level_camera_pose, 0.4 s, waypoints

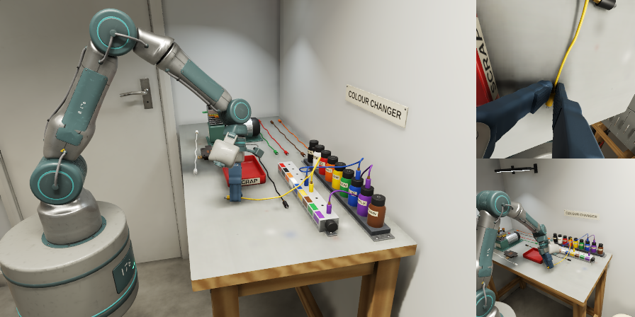R -28 495 876, -3 93 -38, -7 -38 -92, 8. Base. Camera 506, -2 39 92, 100 4 0
R493624469497593462493462408008 B500500500

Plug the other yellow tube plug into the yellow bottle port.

R500598468530579447476452415000
